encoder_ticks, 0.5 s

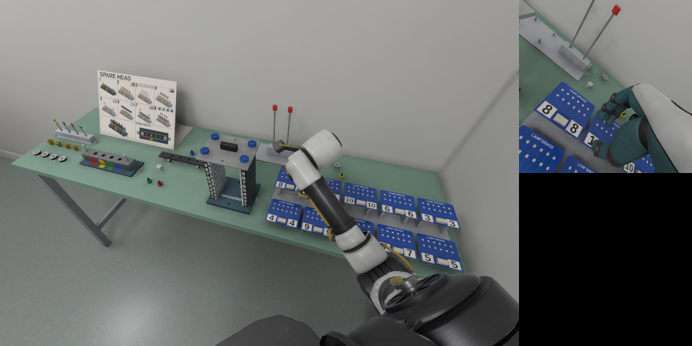R joints 10 30 112 3 -92 44, 457 -423 181, 3 -3 -100, 76 -65 4, 28, tips 15 25 124, 24 68 125, 7 68 125, -10 40 66, -21 39 60. Torso joints 413. Base. Head -28 45. Camera 66 -43 713, 62 -33 -71, -47 -88 0
2162,2386,3323,2084,1003,2554,28,15,25,124,24,68,125,7,68,125,-10,40,66,-21,39,60,413,0,0,2048,1730,2561

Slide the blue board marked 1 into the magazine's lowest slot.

2009,2513,3260,2143,1184,2700,27,15,26,124,24,68,125,6,68,125,-10,40,65,-21,39,60,413,0,0,2048,1731,2561
